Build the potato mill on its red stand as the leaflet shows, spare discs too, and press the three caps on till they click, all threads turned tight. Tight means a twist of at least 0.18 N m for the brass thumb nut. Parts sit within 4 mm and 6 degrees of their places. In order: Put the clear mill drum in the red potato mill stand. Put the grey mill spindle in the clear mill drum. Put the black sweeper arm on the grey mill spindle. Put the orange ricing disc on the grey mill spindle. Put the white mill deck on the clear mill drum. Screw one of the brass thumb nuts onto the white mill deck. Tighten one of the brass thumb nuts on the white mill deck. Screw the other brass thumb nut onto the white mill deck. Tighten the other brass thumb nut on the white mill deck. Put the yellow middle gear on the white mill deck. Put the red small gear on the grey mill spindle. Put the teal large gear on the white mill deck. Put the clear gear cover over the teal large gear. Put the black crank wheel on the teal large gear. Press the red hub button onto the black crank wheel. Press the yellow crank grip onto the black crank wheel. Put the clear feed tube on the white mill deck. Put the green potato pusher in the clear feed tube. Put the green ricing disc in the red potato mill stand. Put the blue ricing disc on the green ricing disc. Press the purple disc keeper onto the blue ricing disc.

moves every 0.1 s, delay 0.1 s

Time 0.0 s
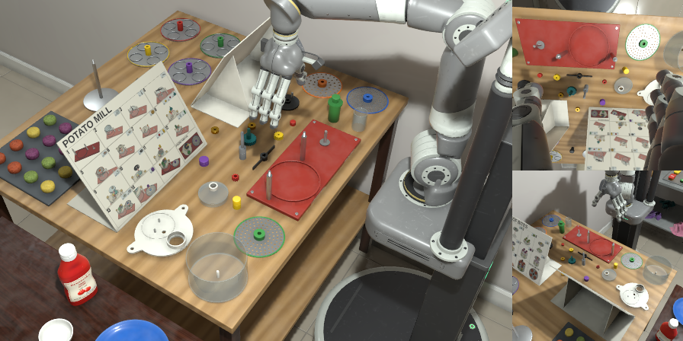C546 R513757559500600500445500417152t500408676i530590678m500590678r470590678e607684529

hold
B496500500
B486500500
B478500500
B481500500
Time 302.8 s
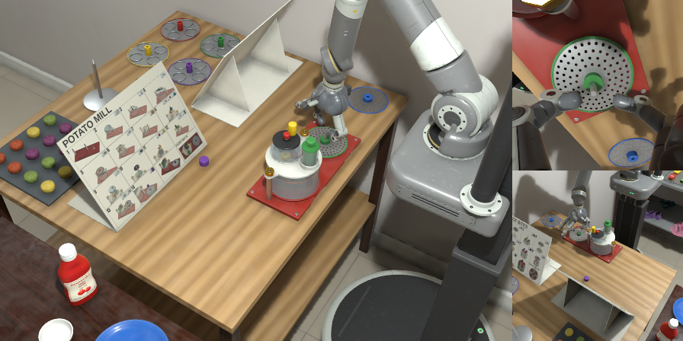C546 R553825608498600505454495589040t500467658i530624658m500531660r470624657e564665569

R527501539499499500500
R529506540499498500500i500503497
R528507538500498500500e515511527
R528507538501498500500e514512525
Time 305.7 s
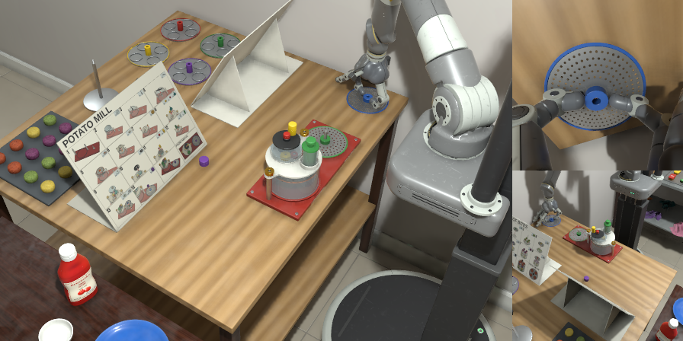C546 R591842660498600504447496585029t500472658i530621660m500524660r470625657e588689605

Rt500497500m500495500
Rt500499500i500503497m500498499
Rt500502499i500500499m500496497r500497503
Rt500505498i500496503m500494496r500492507
Rt500504499i500493505m500494497r500491508
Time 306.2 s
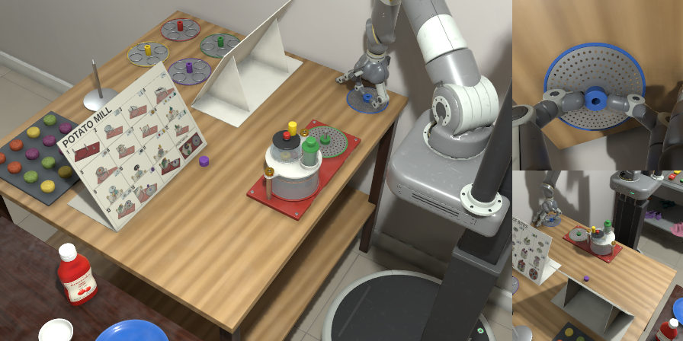C546 R591842660498600504447496585026t500472657i530617664m500521659r470622660e588689605

Rt500505499i500494504m500493497r500491507
R500499500i500497502r500491506
R500495500i500499501r500493505
R501491500m500492497r500492505
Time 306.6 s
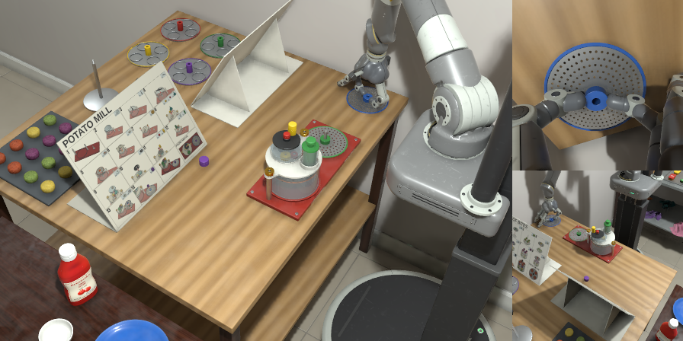C546 R591841660498600504447495585025t500473657i530607671m500521659r470610668e588688605

R500489500i500501499r500492505
R500489500
R500492501r500495503
Ri500497502
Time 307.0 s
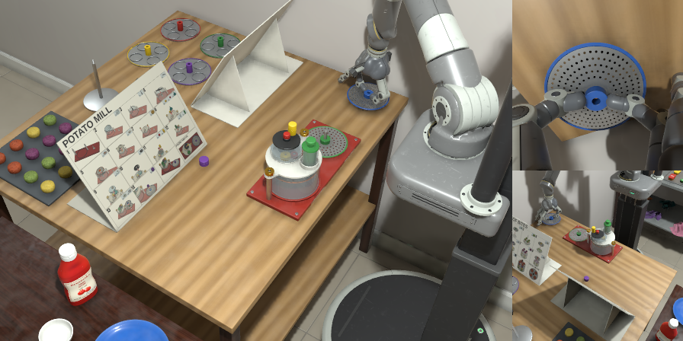C546 R591837660498600504447496585025t500473657i530608670m500521660r470603673e588685603

Ri500495503r500497501
hold
R499498499i500499501r500498501
R497488495i500499500r500496501
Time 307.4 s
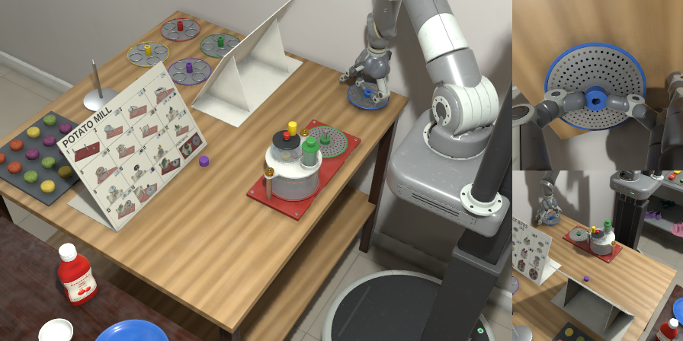C546 R591837660498600504447496585025t500473657i530604673m500521660r470599674e588685603

R493479489
R484480477i500501499r500497501
R475487465i500498501r500498501
R471491461i500496502r500499501
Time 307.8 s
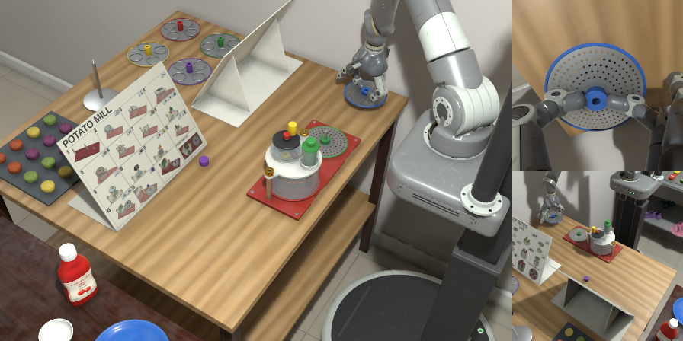C546 R584829650498600504447495585025t500473657i530603673m500521660r470595676e584676595

R471492460499500500500
R472492459e479486474
R472491460499500499500i500497501e478487472
R471491460e481487473
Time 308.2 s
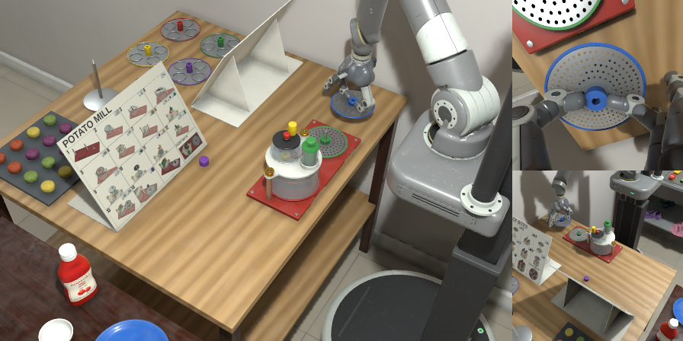C546 R571825632498600504447496585025t500473657i530598675m500521660r470595676e576669583

R472491460e483488473
R472492460i500498501e483489471
R472492460
R473492462
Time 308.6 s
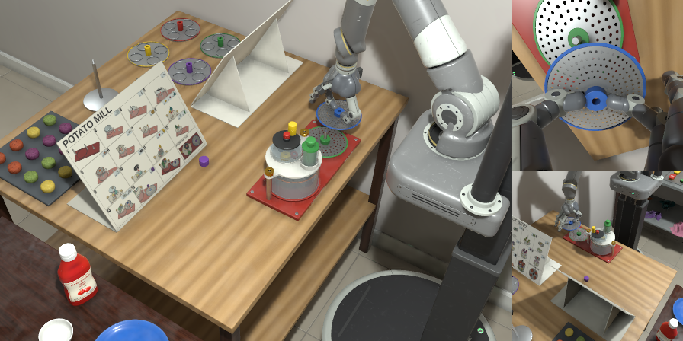C546 R558821615499600504447496585025t500473657i530596676m500521660r470595676e568663570

R476494466499500499500
R484500478
R492507489
R497510496
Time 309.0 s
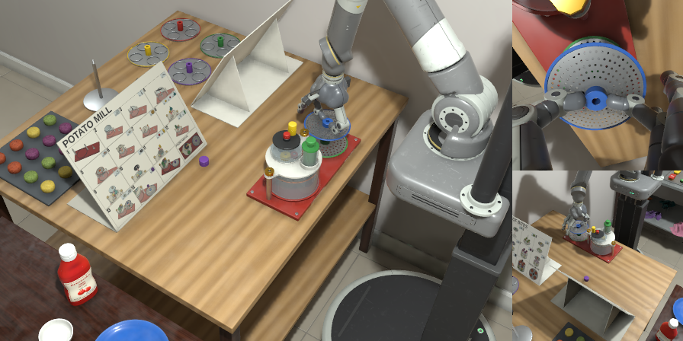C546 R550822604500600503447497585025t500473657i530595676m500521660r470595676e563662563

R500509499499500501500
R500505500
hold
hold
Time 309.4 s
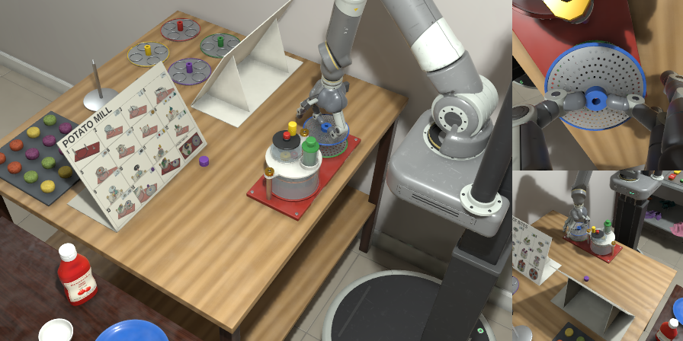C546 R550824604499600502447497585025t500473657i530595676m500521660r470595676e563664566

hold
R501502500
R501505500500500499500
R500506501
R499506500
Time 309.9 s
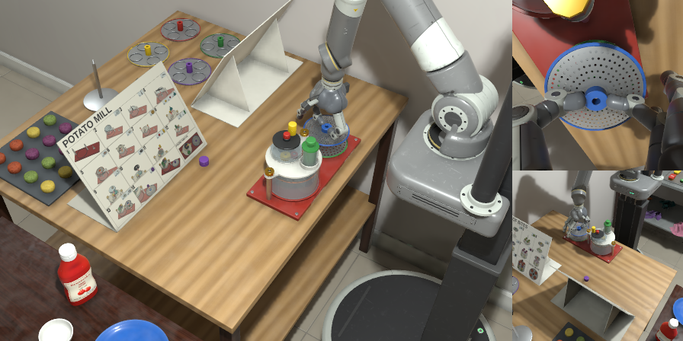C546 R550826604500600502447498585025t500473657i530595676m500521660r470595676e562665567

hold
hold
hold
R500506500
